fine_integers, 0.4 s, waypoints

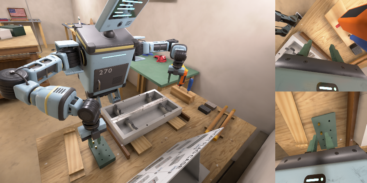R 483 -296 69, 1 0 -100, 1 100 0, 25. L 362 379 159, 0 -1 -100, 82 58 0, 60. Base. Camera 918 -407 643, -66 53 -54, 59 80 6
48287,-29558,6868,156,31352,53,2525,36173,37887,15891,14456,27840,-93,5985,0,0,0

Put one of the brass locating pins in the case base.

48431,-29521,4468,150,31351,47,1692,36190,37885,15896,14436,27853,-95,5985,4,10,0
